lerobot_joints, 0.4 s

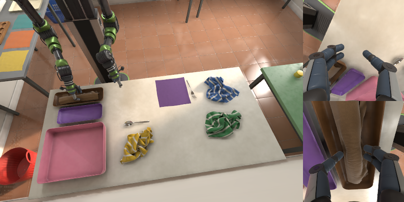R joints -23 -13 99 -19 -50 -150, 421 -109 47, 0 0 -100, -100 -1 0, 49, tips 0 -34 145, 12 32 147, -12 32 146. L joints -7 -17 117 -25 -69 -140, 413 226 141, 0 0 -100, 86 52 0, 45, tips 0 32 146, 12 -31 147, -12 -31 147. Torso joints 765. Base. Camera 1044 416 1057, -44 4 -90, 13 99 -1
{"right_j1.pos": -22.5, "right_j2.pos": -13.0, "right_j3.pos": 98.8, "right_j4.pos": -18.8, "right_j5.pos": -49.5, "right_j6.pos": -150.3, "right_grip.pos": 39, "right_thumb_x.pos": 0.0, "right_thumb_y.pos": -33.9, "right_thumb_z.pos": 145.4, "right_index_x.pos": 11.5, "right_index_y.pos": 32.3, "right_index_z.pos": 146.6, "right_middle_x.pos": -11.5, "right_middle_y.pos": 32.1, "right_middle_z.pos": 146.3, "left_j1.pos": -6.6, "left_j2.pos": -16.6, "left_j3.pos": 117.5, "left_j4.pos": -24.9, "left_j5.pos": -69.1, "left_j6.pos": -140.0, "left_grip.pos": 36, "left_thumb_x.pos": 0.0, "left_thumb_y.pos": 31.7, "left_thumb_z.pos": 145.7, "left_index_x.pos": 11.5, "left_index_y.pos": -30.6, "left_index_z.pos": 146.6, "left_middle_x.pos": -11.5, "left_middle_y.pos": -30.7, "left_middle_z.pos": 146.6, "t1.pos": 765.4, "forward.pos": 0.0, "left.pos": 0.0, "turn_left.pos": 0.0}

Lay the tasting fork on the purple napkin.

{"right_j1.pos": -23.5, "right_j2.pos": -12.8, "right_j3.pos": 104.2, "right_j4.pos": -18.1, "right_j5.pos": -55.3, "right_j6.pos": -151.4, "right_grip.pos": 39, "right_thumb_x.pos": 0.0, "right_thumb_y.pos": -34.3, "right_thumb_z.pos": 145.4, "right_index_x.pos": 11.5, "right_index_y.pos": 32.7, "right_index_z.pos": 146.7, "right_middle_x.pos": -11.5, "right_middle_y.pos": 32.5, "right_middle_z.pos": 146.3, "left_j1.pos": -6.6, "left_j2.pos": -16.6, "left_j3.pos": 117.5, "left_j4.pos": -24.9, "left_j5.pos": -69.1, "left_j6.pos": -140.0, "left_grip.pos": 36, "left_thumb_x.pos": 0.0, "left_thumb_y.pos": 31.1, "left_thumb_z.pos": 145.7, "left_index_x.pos": 11.5, "left_index_y.pos": -30.6, "left_index_z.pos": 146.6, "left_middle_x.pos": -11.5, "left_middle_y.pos": -30.8, "left_middle_z.pos": 146.6, "t1.pos": 765.4, "forward.pos": 0.0, "left.pos": 0.1, "turn_left.pos": 0.0}
